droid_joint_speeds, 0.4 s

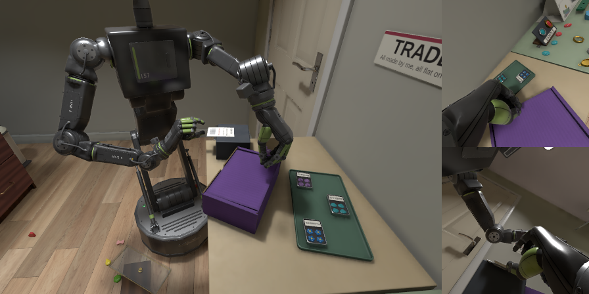R joints 20 29 -60 97 5 47 34, 349 74 101, 19 98 -4, 2 4 100, 13, tips 15 27 124, 15 66 125, 6 44 74, -10 40 66, -22 39 60. L joints 73 16 -53 67 37 -94 75, 653 123 139, -2 -27 -96, -80 -57 18, 0, tips 15 -44 124, 21 -53 125, 4 -52 125, -13 -51 122, -27 -53 109. Torso joints 435. Base. Camera 981 -183 481, -73 39 -56, 47 88 0

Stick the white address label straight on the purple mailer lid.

[0.03, -0.18, -0.04, -0.28, -0.05, 0.14, -0.04, 0.87, 0.000, 0.000, 0.000, 0.000, 0.000, 0.000, 0.000, 0.000, 0.000, 0.000, 0.000, 0.000, 0.000, 0.000, 0.000, 0.00, 0.00, 0.00, 0.00, 0.00, 0.00, 0.00, 1.00, 0.000, 0.000, 0.000, 0.000, 0.000, 0.000, 0.000, 0.000, 0.000, 0.000, 0.000, 0.000, 0.000, 0.000, 0.000, 0.000, 0.000, 0.000, 0.000]
